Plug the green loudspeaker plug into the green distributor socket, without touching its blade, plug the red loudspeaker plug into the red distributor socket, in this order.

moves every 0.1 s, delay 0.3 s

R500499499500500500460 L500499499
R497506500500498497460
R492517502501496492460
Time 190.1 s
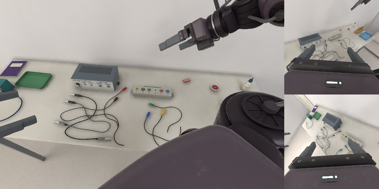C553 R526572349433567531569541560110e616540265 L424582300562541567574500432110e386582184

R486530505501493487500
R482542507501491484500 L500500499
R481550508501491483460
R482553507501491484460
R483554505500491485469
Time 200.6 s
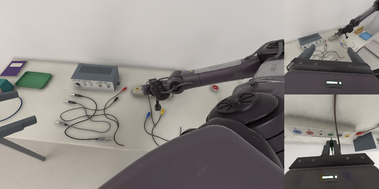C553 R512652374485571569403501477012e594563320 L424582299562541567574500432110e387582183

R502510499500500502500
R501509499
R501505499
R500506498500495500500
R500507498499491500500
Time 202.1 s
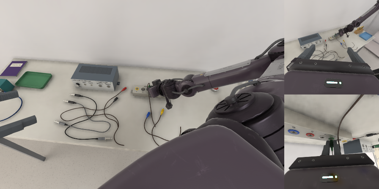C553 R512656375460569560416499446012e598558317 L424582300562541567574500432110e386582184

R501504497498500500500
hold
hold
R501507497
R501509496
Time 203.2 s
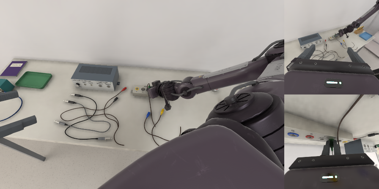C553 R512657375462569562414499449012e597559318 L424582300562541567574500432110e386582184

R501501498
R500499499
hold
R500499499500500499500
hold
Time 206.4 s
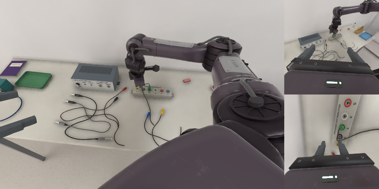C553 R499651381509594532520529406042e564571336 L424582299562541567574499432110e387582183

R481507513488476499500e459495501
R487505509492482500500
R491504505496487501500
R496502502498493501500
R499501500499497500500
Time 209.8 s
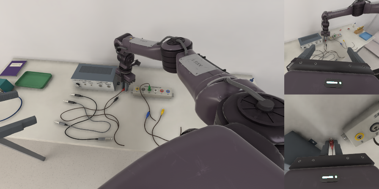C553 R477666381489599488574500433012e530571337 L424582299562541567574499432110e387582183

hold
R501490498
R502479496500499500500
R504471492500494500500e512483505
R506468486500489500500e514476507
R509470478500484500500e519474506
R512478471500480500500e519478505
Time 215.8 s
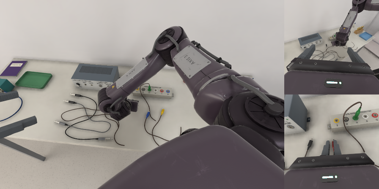C553 R488662358512571570599500484012e527564339 L424582299562541567574500432110e387582184

R500504500
R500506500
R501506499
R501505499
hold
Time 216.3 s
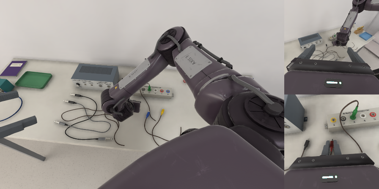C553 R489664358512571570599500484013e528565339 L424582299562541567574500432110e387582183

R501501500
R501501500500500500494
R501501500500500500494
R501501500500500500494
hold
hold
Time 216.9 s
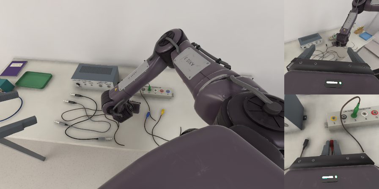C553 R489665358512571570599500484013e527566339 L424582299562541567574500432110e387582184

hold
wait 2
R502490500
R504477501499499499500e500479503
R508465503498495493500e495461503
R512461504497489485500e491452501
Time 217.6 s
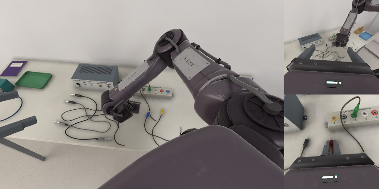C553 R489665357512571570599499484012e527566339 L424582299562541567574500432110e387582184

R516465505496484478500e494456498
R519472506494482473500e501468498
R520478507493480472500e501474497
R520483508492479472500e500474496
R520486508490479472500e501478496
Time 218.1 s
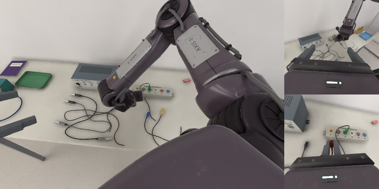C553 R496646360518571568595468508012e527543339 L424582299562541567574500432110e387582184

R520488507489479472500
R521490506488478472500
R521493507488478472500
R520495507487478473500
R520497507485478473500e509498501
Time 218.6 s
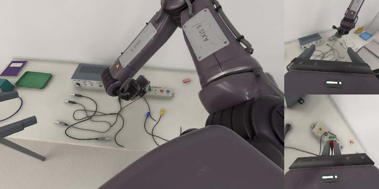C553 R507639364530571563554433550011e529532337 L424582299562541567574499432110e387582183

R521499507484478473500e512503503
R521500507484478474500e511505503
R520503506483478475500e510506503
R520505506481478476500e510509503
R519508506481478476500e509511504
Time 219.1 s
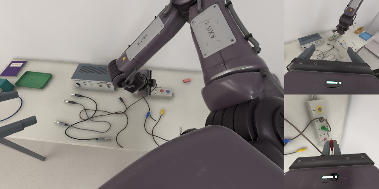C553 R517637368540571558497438578011e533531338 L424582299562541567574499432110e387582183

R518511505480478477500e506514504
R516514505481480480500e502513503
R514516504484483484500e499513502 L501500499
R510518502490489490500e499518503
R505519500495495495500e498519503
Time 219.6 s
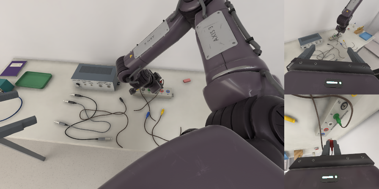C553 R528643372550571549440487579011e539537340 L424582299562541567574500432110e387582183

R503513500e495511501
R501506499e496504500
R500501499
R500500499
hold
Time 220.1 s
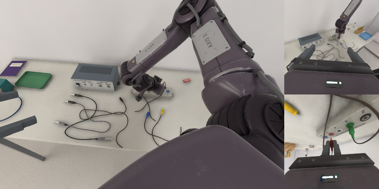C553 R531651373552571547431502573011e538543340 L424582299562541567574499432110e387582183

hold
hold
R501504499
R501508498501500501500
R501508498
R500506498500501500500
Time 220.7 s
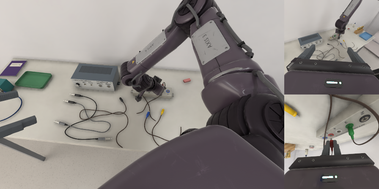C553 R530652373552571547432501573011e538544341 L424582299562541567574500432110e387582183

R500505498500504500500
R501505498500508500500
R501506498499511501500
R501505498498512501500
R500504498499511501500
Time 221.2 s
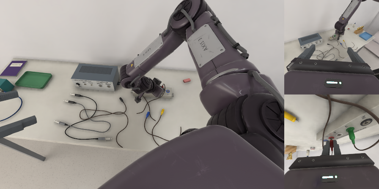C553 R531654373555570547435500576011e536546341 L424582299562541567574500432110e387582184

R500503498500510501500
R500503498499504502500
R501503498499497502500
hold
R501503498499499501500
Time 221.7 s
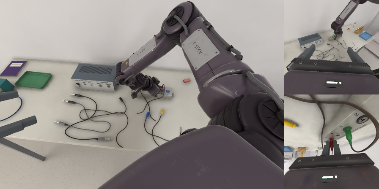C553 R530655373563570535451500587012e532550341 L424582299562541567574500432110e387582184

hold
hold
R501504498
R501506498
R501507497
R501508497
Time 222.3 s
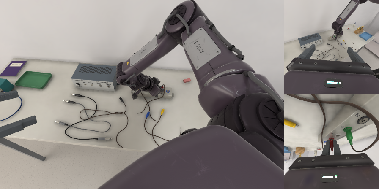C553 R531655373561570537448500585012e533549341 L424582299562541567574500432110e387582183

R501508498
hold
R501503498
R501501499
R501499499
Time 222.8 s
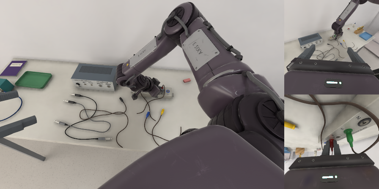C553 R530656373561570538448500585012e532550341 L424582299562541567574500432110e387582184

R501497500
hold
hold
R501499499500500500500
hold
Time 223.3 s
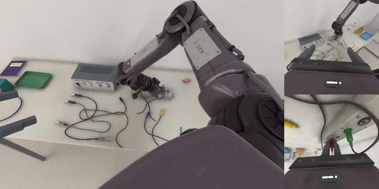C553 R530656372560571536448501585012e534549340 L424582299562541567574499432110e387582183

hold
hold
hold
hold
hold
hold
R501499499500500500510
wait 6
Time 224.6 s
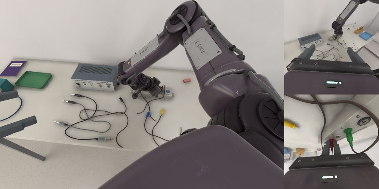C553 R531656372560572536448501585022e534549341 L424582299562541567574500432110e387582183

R498497498
R494491496501500499500
R489484493
R484477490500500500518e488485497
R482469488500495500500e487473495
R481463489500487500540e489463492
R482461491500482500538e497464492
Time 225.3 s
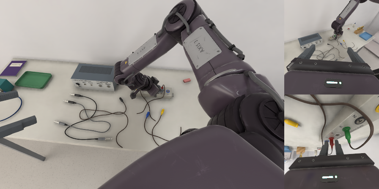C553 R528653371561571537448501585022e532548340 L424582299562541567574499432110e387582183

R485462493500480500500e507469493
R490470496500482500500e509476494
R494480498500487500500
R497489500500492500500
R499496500
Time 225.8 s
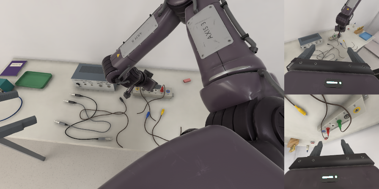C553 R517632366547571552426500567065e533527336 L424582299562541567573500432110e387582183

hold
hold
R500499498501501501463 L501500500500499500460
R493499496504504506500e491496497 L502507505499496501460
R486499494508507513500e489495496 L502516511498492502460
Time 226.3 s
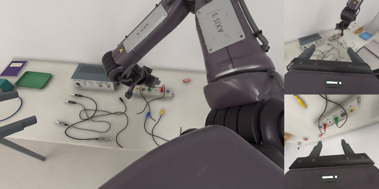C553 R515628366542571557419500559065e534524336 L424582299562541567574499432110e387582183

R479501493512511521500e494499499 L501526517497488503460
R476503493514514527500e496504501 L501534521496485503460
R476506493513515531500 L502538523496484503460
R477507495511516533500 L501538523496484503460
R478508496508516534500 L501538522496485502472
